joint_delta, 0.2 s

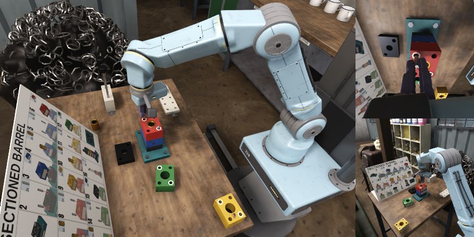R joints 7 32 -15 84 -13 77 31, 589 -158 143, 1 0 -100, -97 -24 -1, 7. Torso joints 398. Base. Camera 702 363 667, -29 -64 -72, -93 35 7

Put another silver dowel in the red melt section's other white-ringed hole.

R500503501506505489503493
